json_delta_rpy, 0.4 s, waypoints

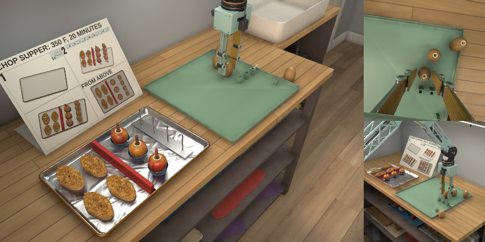R 885 -117 53, 0 0 -100, 0 -100 0, 57. Camera 211 810 728, 54 -53 -65, -71 -71 -1

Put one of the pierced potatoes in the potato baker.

{"arm": {"position": {"x": -0.1, "y": 0.0, "z": 0.1}, "grip": 0.21}}
